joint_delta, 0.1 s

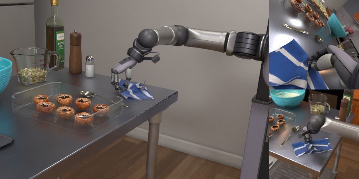R joints 109 83 75 92 -116 -70 51, 504 -472 943, 0 0 -100, 78 -63 0, 0, tips 13 31 104, 18 44 105, 3 42 105, -11 38 102. Torso joints 711. Camera 1538 162 1328, -83 -47 -30, -50 86 5

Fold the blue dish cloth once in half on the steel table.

R500511498480563563358500t500500500i500501501m500501500r500500500
